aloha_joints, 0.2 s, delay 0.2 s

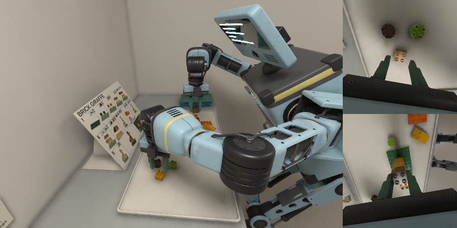R joints 148 20 -95 105 -67 87 -19, 440 -34 167, 0 0 -100, -98 -20 0, 30. L joints 130 44 -97 91 96 -88 -59, 571 259 60, 0 -1 -100, -96 27 0, 44. Torso joints 312. Base. Camera 441 766 531, 13 -89 -44, -99 -12 -5
[2.277, 0.766, -1.687, 1.582, 1.669, -1.539, -1.038, 0.40, 2.578, 0.349, -1.664, 1.824, -1.169, 1.522, -0.329, 0.28, 0.312, 0.000, 0.000, 0.000]

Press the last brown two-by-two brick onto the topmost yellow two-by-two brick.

[2.277, 0.767, -1.687, 1.582, 1.669, -1.539, -1.038, 0.40, 2.560, 0.336, -1.678, 1.831, -1.195, 1.500, -0.304, 0.19, 0.312, 0.000, 0.000, 0.000]
